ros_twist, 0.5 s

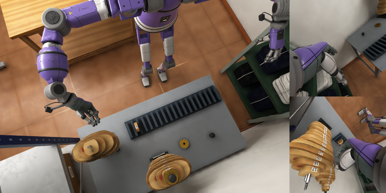R 489 -486 337, 89 42 -16, -28 25 -93, 21, tips 15 30 123, 23 66 125, 6 67 125, -10 40 66. L 366 428 323, 0 0 -100, -100 0 0, 96, tips 15 12 123, 21 -106 124, 4 -106 125, -13 -107 122. Base. Camera 630 -283 1187, -23 6 -97, 28 96 0

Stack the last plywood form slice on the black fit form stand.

right_twist: {linear: {x: -0.020, y: 0.090, z: -0.080}, angular: {x: 0.36, y: 0.46, z: -0.43}}
right_gripper: {position: 0.026}
right_thumb: {thumb_x: -0.002, thumb_y: -0.010, thumb_z: 0.002}
right_index: {index_x: 0.000, index_y: 0.003, index_z: 0.002}
right_middle: {middle_x: 0.000, middle_y: -0.001, middle_z: 0.002}
right_ring: {ring_x: -0.001, ring_y: 0.000, ring_z: 0.002}
left_twist: {linear: {x: 0.000, y: 0.000, z: 0.000}, angular: {x: 0.00, y: 0.00, z: 0.00}}
left_gripper: {position: 0.096}
left_thumb: {thumb_x: 0.000, thumb_y: 0.000, thumb_z: 0.000}
left_index: {index_x: 0.000, index_y: 0.000, index_z: 0.000}
left_middle: {middle_x: 0.000, middle_y: 0.000, middle_z: 0.000}
left_ring: {ring_x: 0.000, ring_y: 0.000, ring_z: 0.000}
cmd_vel: {linear: {x: 0.000, y: 0.000}, angular: {z: 0.000}}
